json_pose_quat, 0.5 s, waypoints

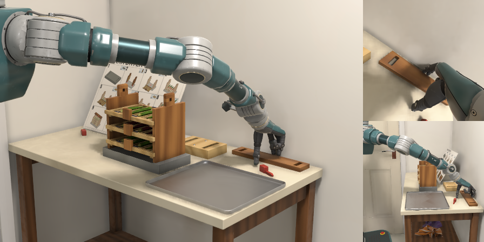R 653 -505 803, 6 -2 -100, 96 -28 6, 91, tips 15 -5 125, 24 100 125, 5 102 125, -10 40 66, -22 39 60. Base. Camera -943 -1022 1342, 86 44 -25, 46 -89 0
{"arm": {"position": [0.653, -0.505, 0.803], "rotation": [0.023, 0.801, 0.598, 0.017], "gripper": 0.091, "thumb": [0.015, -0.005, 0.125], "index": [0.024, 0.100, 0.125], "middle": [0.005, 0.102, 0.125], "ring": [-0.010, 0.040, 0.066], "little": [-0.022, 0.039, 0.060]}, "base": [0.000, 0.000, 0.000]}

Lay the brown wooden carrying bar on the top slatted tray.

{"arm": {"position": [0.657, -0.503, 0.804], "rotation": [0.022, 0.801, 0.598, 0.018], "gripper": 0.096, "thumb": [0.015, -0.012, 0.124], "index": [0.024, 0.107, 0.124], "middle": [0.005, 0.130, 0.116], "little": [-0.021, 0.039, 0.060]}}
